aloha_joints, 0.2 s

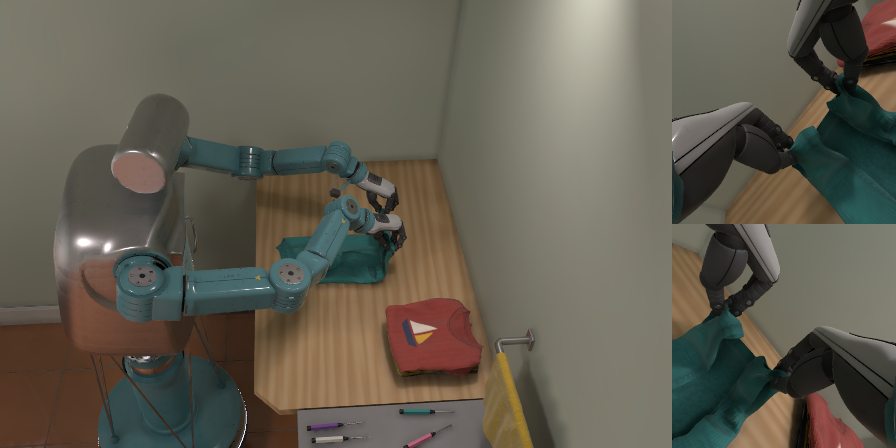R joints 89 0 -86 62 33 -63 64, 675 53 897, 22 -1 -98, 96 17 21, 1, tips 14 36 125, 20 51 126, 4 52 127. L joints 59 23 -34 83 31 -66 11, 685 180 896, 22 -1 -98, -93 31 -21, 0, tips 14 -37 124, 24 -49 125, 3 -48 125. Torso joints 244. Base. Camera 337 -1163 2220, 11 70 -71, 99 -14 2
[1.027, 0.405, -0.591, 1.456, 0.543, -1.152, 0.200, 0.00, 0.014, -0.037, 0.124, 0.024, -0.049, 0.125, 0.003, -0.048, 0.125, 1.549, -0.004, -1.510, 1.084, 0.582, -1.094, 1.114, 0.01, 0.014, 0.036, 0.125, 0.020, 0.051, 0.126, 0.004, 0.052, 0.127, 0.244, 0.000, 0.000, 0.000]

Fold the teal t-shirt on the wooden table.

[1.025, 0.432, -0.579, 1.541, 0.561, -1.236, 0.227, 0.00, 0.017, -0.056, 0.118, 0.019, -0.036, 0.119, 0.004, -0.042, 0.122, 1.566, 0.025, -1.491, 1.180, 0.605, -1.169, 1.126, 0.00, 0.017, 0.057, 0.117, 0.020, 0.038, 0.120, 0.005, 0.044, 0.122, 0.244, 0.000, 0.000, 0.000]
